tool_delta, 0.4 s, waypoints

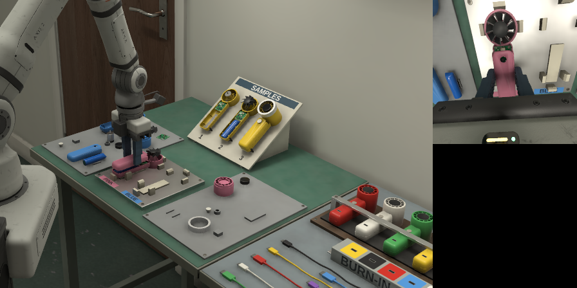R -198 890 1665, 0 100 0, 67 0 -74, 33. Base. Camera 942, 1 45 89, 100 -2 0

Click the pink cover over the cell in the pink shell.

R500500514500500499468 B500500500
